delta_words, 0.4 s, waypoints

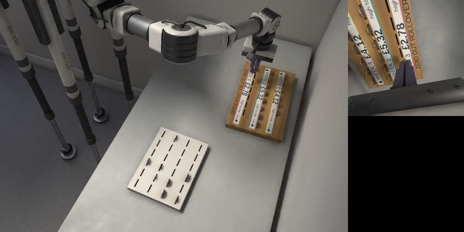R 302 895 867, -1 100 1, -94 -1 35, 2. Base. Camera 978, 0 81 59, 100 0 0

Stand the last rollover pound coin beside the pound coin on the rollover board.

R right 21 down 16 away 21 tipright 1 close 2 B500500500
